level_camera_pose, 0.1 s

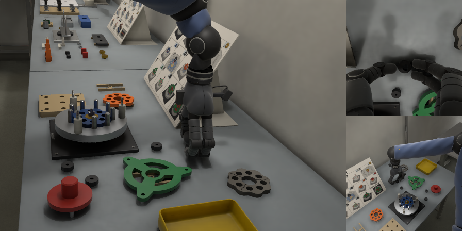R 80 441 791, 0 100 0, 23 0 -97, 33, tips 0 -29 159, 15 27 160, -15 27 160. Base. Camera 450, 3 41 91, 100 -8 0
R520610448500600500523500403033t500500500i500500500m500500500 B500500500

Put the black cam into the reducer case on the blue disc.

R520611448500600501523501403034m500500499
